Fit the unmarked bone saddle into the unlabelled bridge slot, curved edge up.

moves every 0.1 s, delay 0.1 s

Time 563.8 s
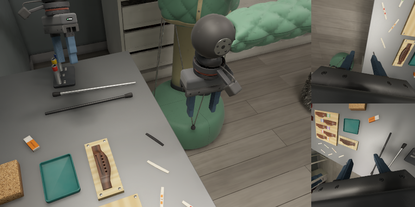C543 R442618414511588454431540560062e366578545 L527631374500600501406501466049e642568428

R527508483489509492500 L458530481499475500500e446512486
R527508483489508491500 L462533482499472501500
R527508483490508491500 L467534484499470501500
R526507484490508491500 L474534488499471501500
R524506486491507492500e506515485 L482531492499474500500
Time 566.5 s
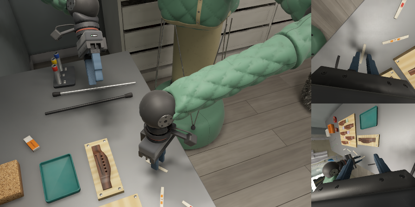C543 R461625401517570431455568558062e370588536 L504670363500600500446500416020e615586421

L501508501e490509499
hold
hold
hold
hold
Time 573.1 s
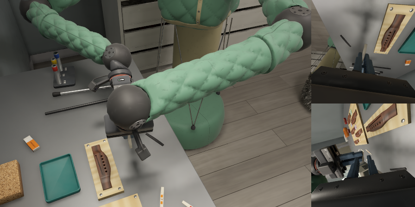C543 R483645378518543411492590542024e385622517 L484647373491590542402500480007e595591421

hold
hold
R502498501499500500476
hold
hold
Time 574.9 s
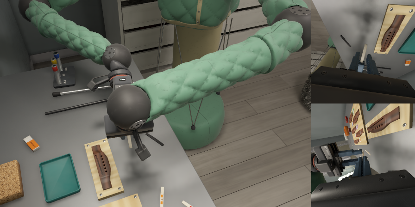C543 R483645378518542411479590538002e384619517 L484647373491590542402500480021e595591421

R502498500491478547500
R501498501491477548500
R500498501491478548500e507447486
R500498501491478547500 L501498501
R501498501492481541500
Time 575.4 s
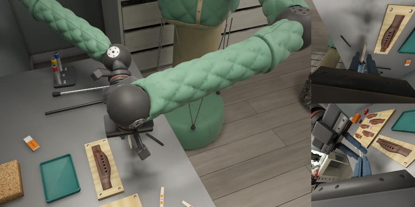C543 R483645378518541411408539499002e385588512 L484647373492591541402500480021e595590421

R501500501495486530500
R501499501497491520500e509486491
hold
L501498501
R501498501500500500500
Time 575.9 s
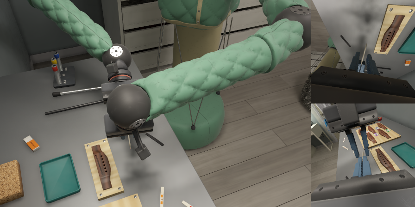C543 R483645378518542411402500481002e387580510 L484647373492591541402500480021e595590421

R502498501
hold
hold
hold
R502498501
hold
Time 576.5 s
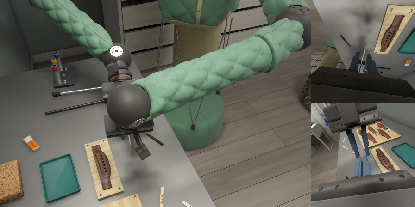C543 R483645378518542411402500480002e387579510 L484647373492591541402500480021e595590421

hold
hold
hold
L502498502500500500478
hold
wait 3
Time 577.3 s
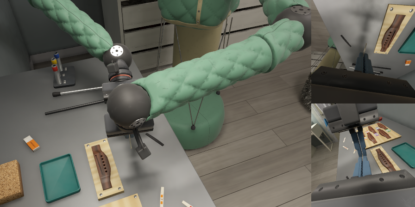C543 R483645378518542411402500480002e387579510 L484647373492591541402500480002e596590421

hold
R501498500500500500522
hold
hold
R501499501 L501499501
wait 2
R499496506500500500540 L500499500499500499500
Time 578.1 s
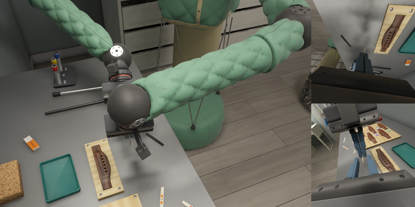C543 R483645378518542411402500480024e387579510 L484647373492591541402500480002e596590421

R497493516500500500540 L500499499498499498500
R495490526500500500540 L497500496495498497500
R495490532499500500540 L493501493492497495500
R496492529500500500526 L484503490488496493500
R497496521e495499508 L474506487486494491500
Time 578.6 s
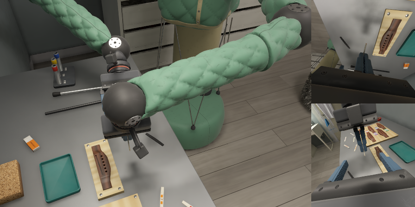C543 R481641389518542411402500481110e381578518 L482648371496594534403504477002e590587422

R498497512e498500503 L467510486484493490500
Re502501498 L465514486483493490500
L470516488484494490500
L479521492486494491500
R503497500 L487519495489496494500
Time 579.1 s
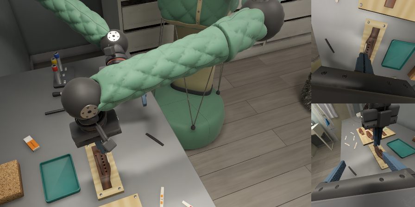C543 R480641393518542411402501480110e380577520 L466656363511599508408513464002e567585427

L496515498493498497500
L499510500497499499500e481511506
Le484509505
hold
hold
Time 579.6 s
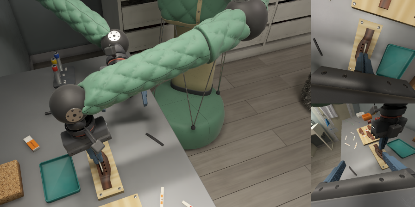C543 R480641393518542411402501481110e380577520 L463662362515599500410514459002e563586427

R501498501
L502498501
L501499501
L501502501
L502506501499500500500
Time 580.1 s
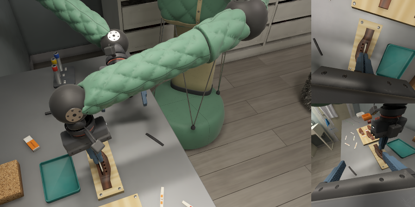C543 R480641393518542411402501480110e380577520 L463662362515599501410514459002e563586428

L502507500
L501505500
L501503501500500500500
hold
L501500501
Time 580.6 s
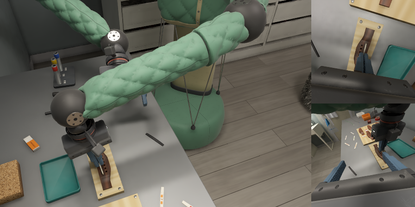C543 R480641393518542411402501480110e380577520 L463665362515599500410514459002e563588428

L500500500
hold
L500500500499500502500
L500501501497500505500
L501500502497500508500
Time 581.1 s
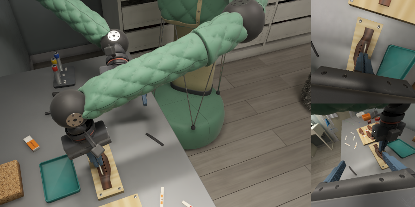C543 R480641393518542411402501480110e380577520 L463666362515599500410513459002e563588428

L501501503498500509500
L501501503500500508500
L501501502501500505500
L502500501502500503500
hold
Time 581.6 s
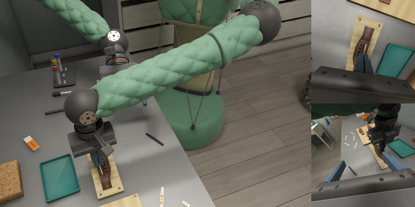C543 R480641393518542411402501480110e380577520 L463667362501600498409500459002e572589425

hold
hold
L501498501
hold
L502499501
L502500501
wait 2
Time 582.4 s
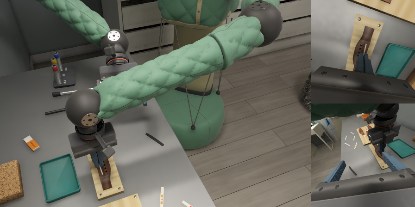C543 R480641393518542411402501480110e380577520 L463667362500600499409500459002e573589425

hold
L502499501
L502499501500500500518
hold
hold
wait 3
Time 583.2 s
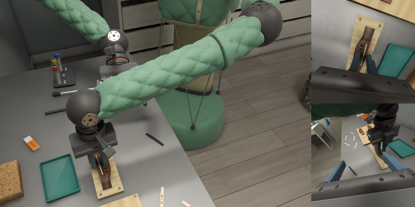C543 R480641393518542411402501480110e380577520 L463667362501600499409500459020e573589425

L501498500
L501493500
L501486501
L501474501
L501463501500500500540
L501454501500500500540
L502453502500500500540
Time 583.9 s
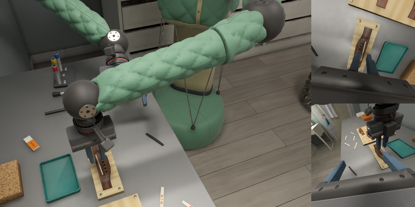C543 R480641393518542411402501480110e380577520 L463655362501600499409500460020e574582425

L502462501500500500540
L501475500500500500540
L501488500501500500540
hold
hold
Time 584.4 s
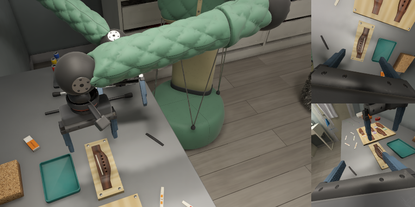C543 R480641393518542411402501480110e380577520 L463642362501600499409500460110e574577425

hold
hold
hold
hold
hold
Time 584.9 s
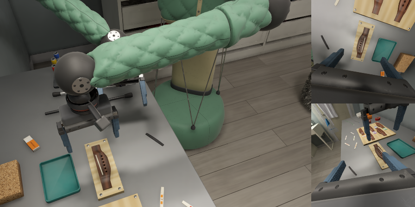C543 R480641393518542411402501480110e380577520 L463642362501600499409500460110e574577425

hold
hold
hold
hold
hold
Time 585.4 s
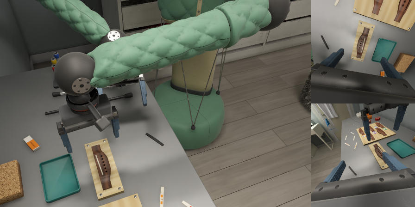C543 R480641393518542411402501480110e380577520 L463642362501600499409500460110e574577425

done
